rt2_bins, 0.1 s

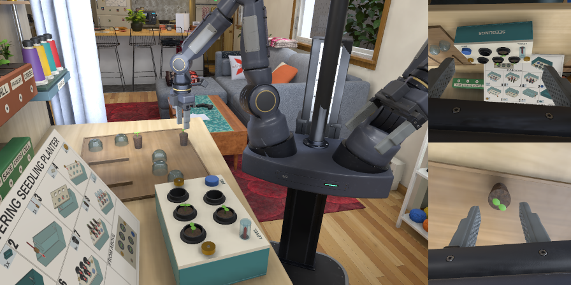R 68 -478 957, -1 0 -100, 63 78 -1, 48. L 386 87 1123, 28 -62 -73, 91 40 0, 110. Base. Camera 1045 -21 1364, -86 -29 -41, -33 94 2

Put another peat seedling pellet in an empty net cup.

0 128 128 119 128 128 128 143 128 128 128 128 128 128 0 128 128 128
